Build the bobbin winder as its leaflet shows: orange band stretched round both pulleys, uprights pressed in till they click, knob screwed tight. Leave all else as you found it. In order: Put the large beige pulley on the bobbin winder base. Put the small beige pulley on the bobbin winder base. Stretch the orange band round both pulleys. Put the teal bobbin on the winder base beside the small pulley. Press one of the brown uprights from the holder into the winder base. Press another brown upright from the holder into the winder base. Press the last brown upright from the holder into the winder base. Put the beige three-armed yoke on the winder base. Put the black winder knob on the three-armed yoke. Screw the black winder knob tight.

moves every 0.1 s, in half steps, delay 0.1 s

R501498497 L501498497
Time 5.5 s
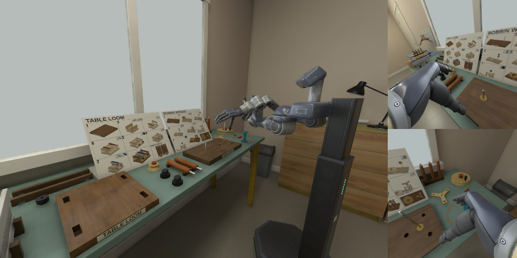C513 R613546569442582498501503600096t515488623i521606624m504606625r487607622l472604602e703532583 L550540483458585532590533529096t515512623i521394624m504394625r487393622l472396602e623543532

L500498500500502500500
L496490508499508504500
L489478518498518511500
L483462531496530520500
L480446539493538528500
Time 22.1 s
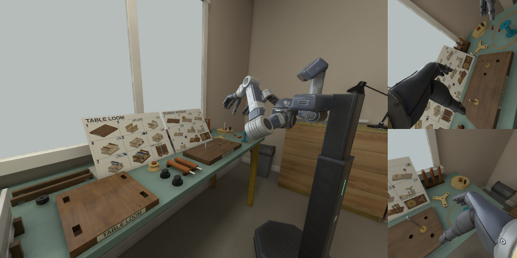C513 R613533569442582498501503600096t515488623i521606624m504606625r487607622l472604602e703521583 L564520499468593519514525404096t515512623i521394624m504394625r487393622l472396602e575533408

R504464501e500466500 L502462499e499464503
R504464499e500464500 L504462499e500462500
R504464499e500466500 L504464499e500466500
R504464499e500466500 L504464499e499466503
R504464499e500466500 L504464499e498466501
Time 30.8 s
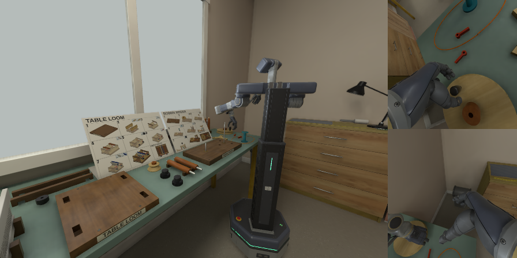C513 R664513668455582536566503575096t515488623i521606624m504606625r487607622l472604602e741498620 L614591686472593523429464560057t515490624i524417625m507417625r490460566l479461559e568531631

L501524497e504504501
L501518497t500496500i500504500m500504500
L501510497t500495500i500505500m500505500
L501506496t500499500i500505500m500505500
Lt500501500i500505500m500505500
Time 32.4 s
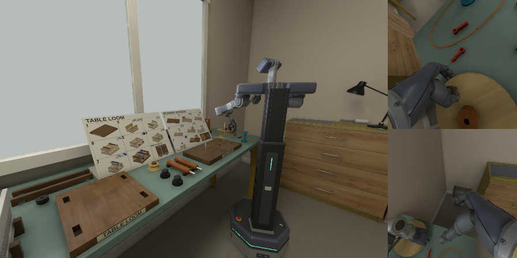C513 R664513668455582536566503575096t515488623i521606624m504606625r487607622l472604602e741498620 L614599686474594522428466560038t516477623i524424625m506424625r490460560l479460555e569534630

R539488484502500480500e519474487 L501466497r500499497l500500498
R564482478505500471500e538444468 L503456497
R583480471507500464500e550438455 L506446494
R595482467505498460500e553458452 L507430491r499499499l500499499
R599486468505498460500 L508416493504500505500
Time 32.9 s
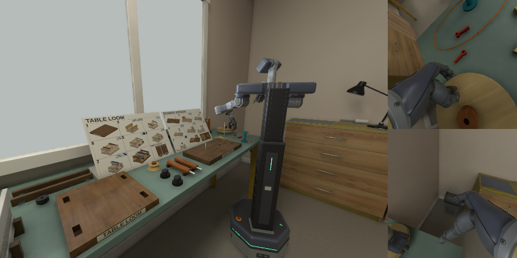C513 R678510665473588539565487575096t515488623i521606624m504606625r487607622l472604602e749488614 L614591686474594522428466560038t516477623i524424625m506424625r491459557l479460552e567531631

R601490469505496466500e560514454 L509406490
R602490471503494472500e564536453 L513398487t501472492r500498499
R604492470500494477500e567546443 L516394486
R603494469498494482500 L521392482
R603494469499494484500 L524394477e509446514
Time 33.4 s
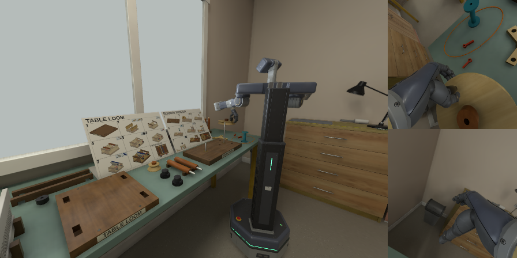C513 R707507657499591541554466577096t515488623i521606624m504606625r487607622l472604602e766491599 L617566684473594523428465560038t516477623i524424625m506424625r490457556l478459551e566520633

R603494469499494484500e561530401 L527396474e508432512
R603494469497492484500e551528391 L530400471e511422507
R603496469497492484500e541532391 L535404467e514416504
R604498470496494482500e529540399 L540418463e516432503
R602498471494494483500 L544434462e520442504
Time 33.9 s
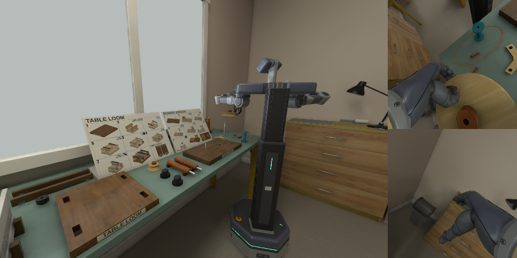C513 R736506650510591539543460581096t515488623i521606624m504606625r487607622l472604602e782501570 L625539677473594523428465560038t515477623i524424625m506424625r490457556l478459551e567502635

R602498471493492486500e508556425 L539460465e515450499
R602498471494492487500e500556432 L527480474e510468499
R602500471492492488500e497542436 L512490485e506488500
R598502472492492488500e493532443 L502494495e504496501
R592502472493492486500e493528454 Le504494501
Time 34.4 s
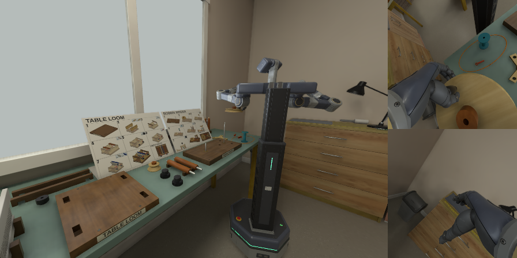C513 R766506642520592534531461587096t515488623i521606624m504606625r487607622l472604602e784514548 L634530669473594523428465560038t515477623i524424625m506424625r490457556l478459551e570492635

R582502474495494485500e492522465
R563502480497496486500e493516475
R542502486499498490500
R520502491
L499494496504500505500
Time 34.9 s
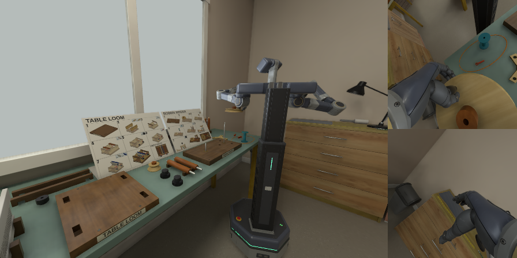C513 R786507637529590531522462590096t515488623i521606624m504606625r487607622l472604602e782520538 L634530670473594523428465560038t515477623i524424625m506424625r490457556l478459551e570492635

R497498497
hold
hold
hold
R498496494 L497496497
R495496493
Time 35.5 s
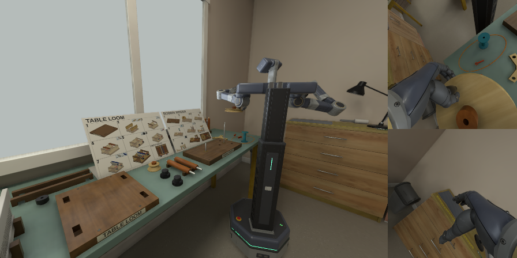C513 R787507637529590531522462590096t515488623i521606624m504606625r487607622l472604602e782520538 L634530670472593523429464560038t515477623i524424625m506424625r490457556l478459551e570491635

L497494497
Lt501473493i497525493
hold
hold
B499501501
B496503507
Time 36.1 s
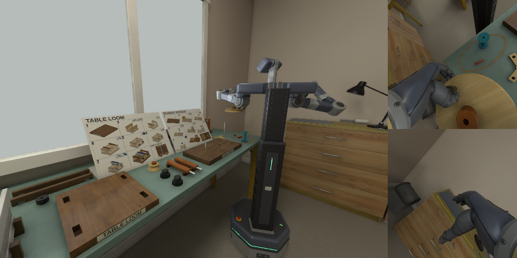C513 R787507636529590531522462590096t515488623i521606624m504606625r487607622l472604602e782520538 L633530670472593523429464560038t515477623i523424625m505424625r490457556l478459551e570491635

B491506516
B485510526
L490494491504500501500 B479514534
B474517542
R493494492 B470519550
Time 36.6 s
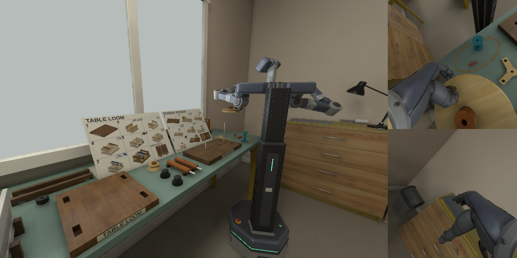C513 R775507641526591533515462591096t515488623i521606624m504606625r487607622l472604602e776520542 L619530663471593521425464555038t513477622i523424625m505424625r490457556l478459551e558491623

B466522558
B462524564
B458525568
B455526572
B454528576
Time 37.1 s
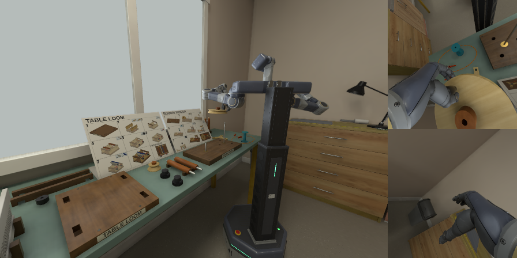C513 R734507647518590538494462592096t515488623i521606624m504606625r487607622l472604602e759520551 L577530633467593514414464536038t513477622i523424625m505424625r490457556l478459551e527491580

B453529578
B452529579
B452529578
Lt503473493m500525490 B453528577
B454527575
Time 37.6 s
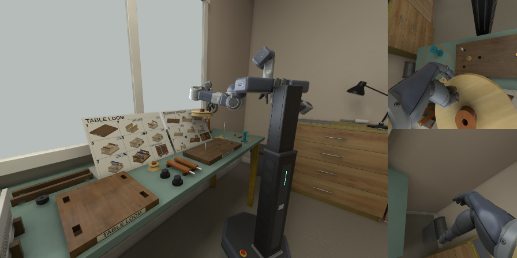C513 R685506642508590542469462587096t515488623i521606624m504606625r487607622l472604602e733520557 L538530586465593505407464511038t514477623i523424625m505424625r490457556l478459551e503492516

B457526571
B460525566
B463523561
B467521555
B472518548
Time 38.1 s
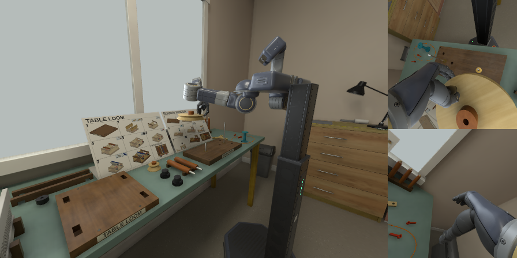C513 R636506622495590543445462574096t515488623i521606624m504606625r487607622l472604602e709520556 L513530525465593494408464483038t515477623i523424625m506424625r490457556l478459551e499492455

B477515539
B482512531
B487509522
B492505513
hold
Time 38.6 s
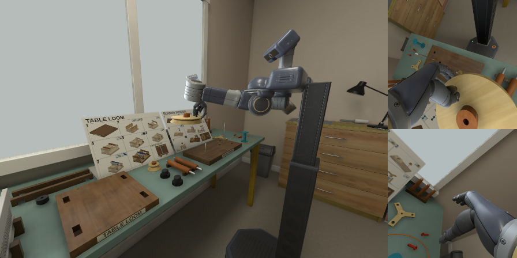C513 R616506608489590542435462566096t515488623i521606624m504606625r487607622l472604602e697520553 L507530494466593489411464470038t515477623i523424625m506424625r490457556l478459551e504492423

hold
L519494517499496504500 B500500500
L533494529499490504500
L545500539499486503500
L553510549501482502500e506500547
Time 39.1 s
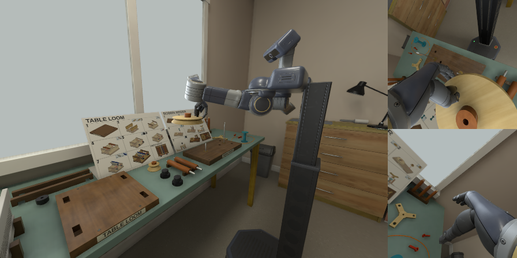C513 R614507608488590541434462565096t515488623i521606624m504606625r487607622l472604602e696520553 L510530497467593488413464466038t515477623i524424625m506424625r490457556l478459551e504492423

L557522554501480502500e506504549
L555530555499480504500e508504548
L550538553499480504500t501474494i497526493e509508544
L546546548499480503500e509512545
L544552542499482503500e510514541
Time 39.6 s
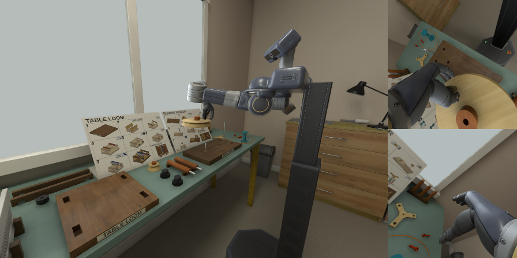C513 R615507608488590541434462565096t515488623i521606624m504606625r487607622l472604602e696520553 L524538512470594482421465450038t515477623i523424625m506424625r490457556l478459551e506494436

L540556537499482504500e509522539
L534562531499480504500e509526537
L529566528499480504500e509524533
L523568524498482505500e510526530
L519566519498482505500e510522524
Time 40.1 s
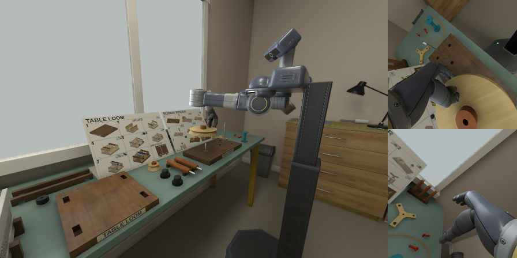C513 R615507608488590541434462565096t515488623i521606624m504606625r487607622l472604602e697520552 L534554522473594477430465438038t514477623i523424625m506424625r490457556l478459551e508501446

L515552512499486503500e506518517
L510532505499490503500e504514511
L504512501e506500511
L502502495e503500508
Le504494505
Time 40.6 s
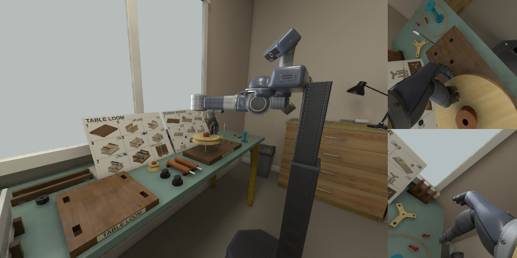C513 R615507608488590541434462565096t515488623i521606624m504606625r487607622l472604602e697520552 L538570526476593473439464429038t514477623i523424625m506424625r490457556l478459551e509507449

hold
L501494497497500503500
L501494497
L502502493496500501500
L501510489
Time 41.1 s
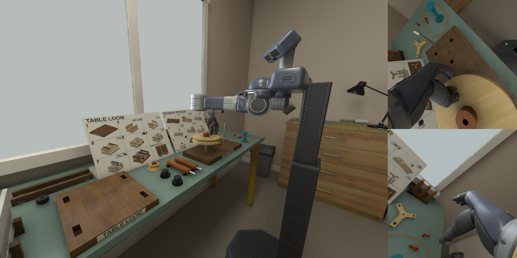C513 R615507608488590541434462565096t515488623i521606624m504606625r487607622l472604602e696520553 L538570526476593473439464429038t514477623i523424625m506424625r490457556l478459551e509506449

L501512489t503473493m500525489
L501508491498500501500
L501506496e500500500
L501504497e503498501
L501504497e501500504
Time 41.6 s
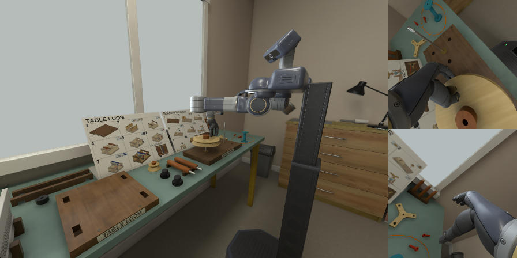C513 R615507607488590541434462565096t515488623i521606624m504606625r487607622l472604602e696520553 L538574525478594473439465429038t514477623i523425625m507424625r490457556l478459551e509509448

L501504497e503500503
Le501500504
Lt502466487i500515496m498517495
hold
Lt502466487i500514496m498517495
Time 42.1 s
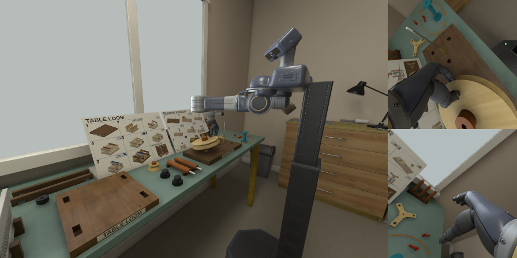C513 R615507607488590541435462565096t515488623i521606624m504606625r487607622l472604602e697520552 L538575525477593472439464429023t517474623i521438623m507434623r490457556l478459551e509509449

Lt502468487i499516495m499520493
L498498494t502471487i498518494m500520492
L497490492
L497486492t500477489i497519492m500520490
L497484492t499482492i497520492m499519491
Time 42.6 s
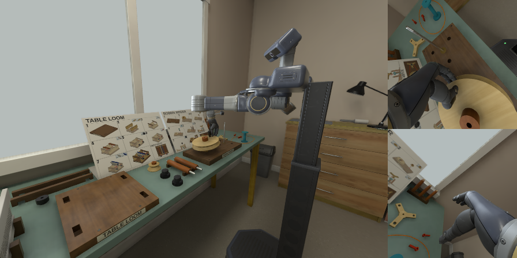C513 R615507608488590541435462565096t515488623i521606624m504606625r487607622l472604602e696520552 L538573525476593472440462430007t519458619i524437625m507436625r490457556l478459551e509508450

L500488494t499486494i497521491e495496491
Lm497519490e497496492
hold
hold
L499502498493500505500t501489495m501518490
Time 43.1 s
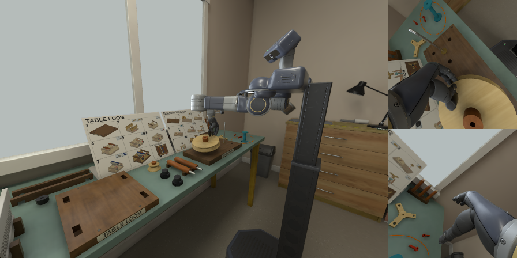C513 R615507608488590541434462565096t515488623i521606624m504606625r487607622l472604602e696520553 L538572525476593472439463430001t517454618i524438625m504438625r490457556l478459551e509507449

L501510502484500510500t501490496i496520491
L503516503481500511500t502486493i497516494m502515492
L504522505481500513500t502485492i497515494
L501526504484500510500e523506535
L502524499487500506500t502480490i497519493m500519491e517506524
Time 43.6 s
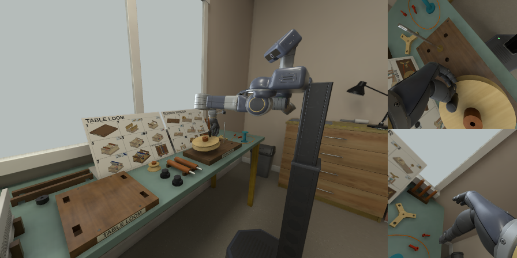C513 R615507607488590541435462565096t515488623i521606624m504606625r487607622l472604602e696520553 L539574527468586460443449435000t517454618i523440625m505439625r490457556l478459551e515506459

L501520496493500505500e509504514
L500514494e501504502
L497508491e497504497
Li498521491m504519490e496504495
hold
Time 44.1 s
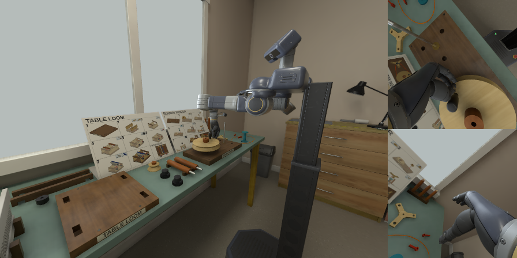C513 R615507608488590541435462565096t515488623i521606624m504606625r487607622l472604602e696520553 L540579528465583456445444438000t516452618i522440626m501440626r490457556l478459551e518507464

Lt503484492m504520489
L492502490
L487512486499498498500t502492496i494515494m502516492
L486514484t502495498m502514493
L488516483t502497500i495512496m501511496
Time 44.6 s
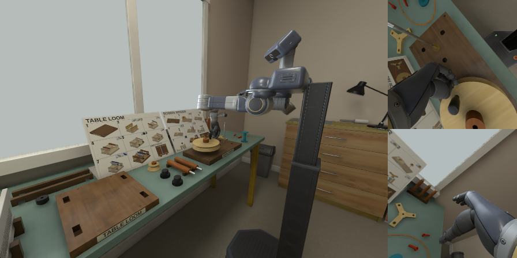C513 R616507608488590541435462565096t515488623i521606624m504606625r487607622l472604602e696520553 L541579529466583456444445438000t516441613i526447623m503447623r490457556l478459551e518508464

L488518483499500503500t500497499r500500501
L488520483t500496498i495515494m497512495
L486518484t497517510i499499500m498497502r500503510l501502508
Li499499501
Lt497517508i499499501
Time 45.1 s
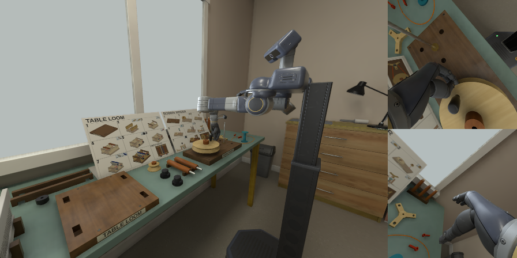C513 R615507608488590541435462565096t515488623i521606624m504606625r487607622l472604602e696520553 L542583529467584457444446437000t518441615i525445625m508446624r490457557l478459551e518510464

Lt498516505i499504499m500505498r500500502l500500502
Lt500501499i498508498m499514495r500499499l500500499
Lt501496498i498510497m499515494r500500498l500500498
L501498497500500500500t501495498i498510497m499516494r500500497l500500498
Lt501495499i497510496m500516493r500500497l500500498
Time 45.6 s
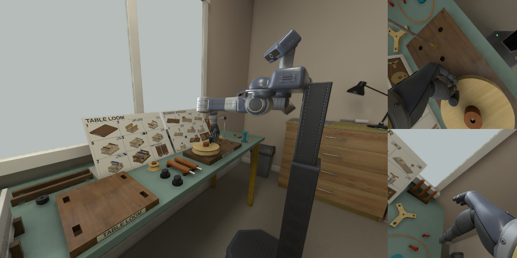C513 R615507608488590541434462565096t515488623i521606624m504606625r487607622l472604602e696520553 L540584528467584457444446437002t515455622i525440627m506434629r490459565l479461558e517511463

Lm500508497r500499498
Lt501495499i499504498
Lt501494498i499505498m500504498l500499499
Lt500500499i500502500m500501499r500500497l501499498
L501506497t500504501i500501500m500499500l501499498
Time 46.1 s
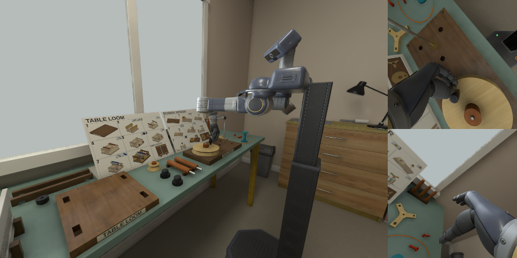C513 R615507607488590541434462565096t515488623i521606624m504606625r487607622l472604602e696520553 L540584528467584457444446437000t515453622i524446625m506446625r490459562l479460556e518511463

L501512496499500503500i500501500r500499498l500500498
L501514496m500501500l500500499
L501514496t500501501m500501500r500500501l500500501
L499514498498500501500t500501502i500503500m500504501r500501507l500501506
L499512498499500503500
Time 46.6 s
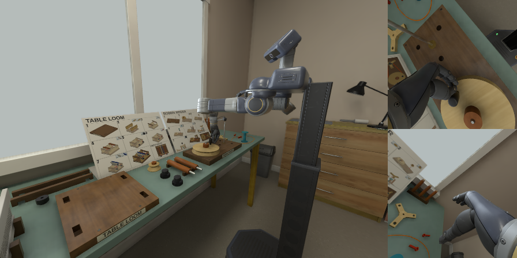C513 R615507607488590541434462565096t515488623i521606624m504606625r487607622l472604602e696520553 L541587528466583456444445438000t515457623i524446625m506446625r490458559l479460554e518512464

L501512497499500503500t500502501i500501500m500501500
L501512496t501496498i499503499m500502498r500500498l500500499
L500512494t501495498m500501499l501500497
L498508494
Lr500500497l501499498
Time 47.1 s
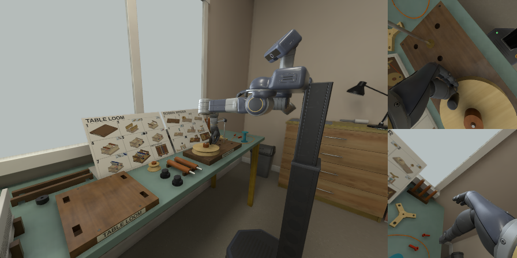C513 R615507607488590541435462565096t515488623i521606624m504606625r487607622l472604602e696520553 L541590528465582455445443438000t515459624i523452624m506451623r490459564l478461558e519514466

Ll500499498
L499502496r499499498
L503486501t500495498i501499501
L509466507
L512450511e510470516
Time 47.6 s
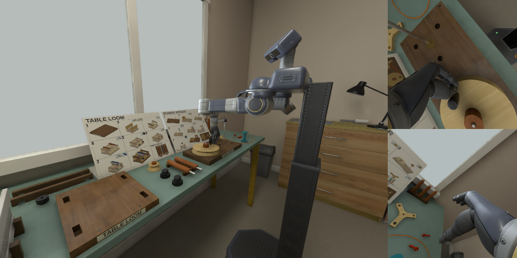C513 R615507607488590541434462565096t515488623i521606624m504606625r487607622l472604602e696520553 L541589529465582455445443439000t515459624i523450625m506450625r490459561l479460555e520513466

L511440509t500496499
L505432502504498501500
L493432492512496498500t500497499i499501500m500501500
L472448474530494496500t499509502i502489503m501488503r500500502l500501501
L457466460549488494500t499530502i502470503m501468503r500501503l501501503e428484377
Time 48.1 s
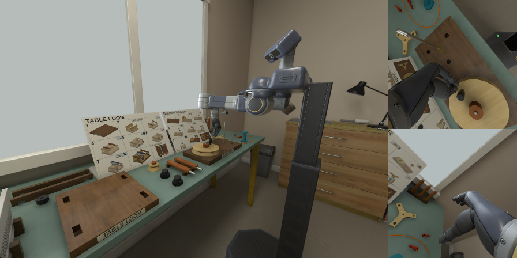C513 R615507608488590541435462565096t515488623i521606624m504606625r487607622l472604602e696520553 L542572531466584458446446435000t515458624i524450626m506449625r490459560l479460555e518505465

L451478449556484491500t500542500i500460500m500458500r500501505l500501504
L448484446556484491500t501535499i499467498r500501503
L448488446556482491500t501519498i498481496m499483497r500500502l500500502
L443492446556480491500i499491497r500500501e491552338
L438496443555478494500
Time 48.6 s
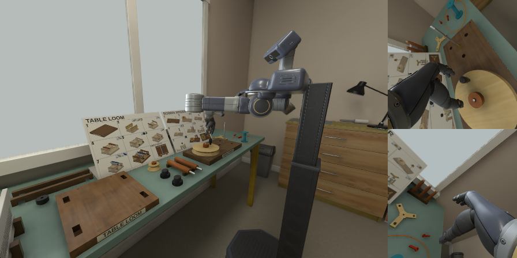C513 R615506607488590541434462565096t515488623i521606624m504606625r487607622l472604602e696520553 L529567520475597502455490411078t515500625i525408627m506406626r490460565l478461559e503508424

L432498437551474495500
L421498432537466496500
L414500428520462497500
L412502429509460497500e546524425
L410506430505458496500e543520441
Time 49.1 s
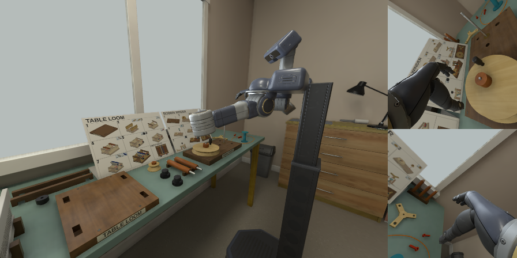C513 R615506607488590541434462565096t515488623i521606624m504606625r487607622l472604602e696520553 L509566504473591533482529406083t515502624i524404625m506404625r490460566l478461560e512525385

L410510430503456497500e542528451
L412512429503456497500e541534460
L412510429506458498500
L412514429506458498500
L412520429506458498500
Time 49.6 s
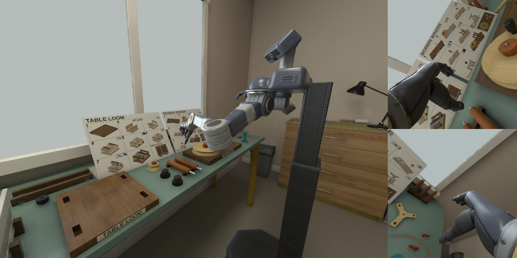C513 R615507607488590541434462565096t515488623i521606624m504606625r487607622l472604602e696520553 L483568485465590525522534408083t515502624i524404625m506404625r490460566l478461560e525533372

L413522431508460497500
L413524433510460492500
L414528435511462483500e508514504
L420532439514466468500
L425530443518472456500
